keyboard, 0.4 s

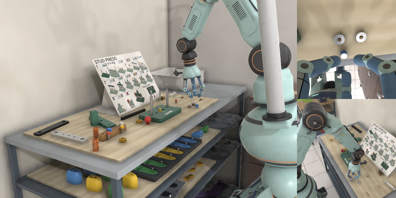R 222 360 1453, 17 99 -1, 91 -15 38, 27, tips 0 -20 145, 19 11 147, -19 11 147. Base. Camera 441, -1 25 97, 100 3 0

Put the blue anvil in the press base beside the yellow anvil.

> d5 f16 s4 k1 q3 l1 thumb 0 -1 1
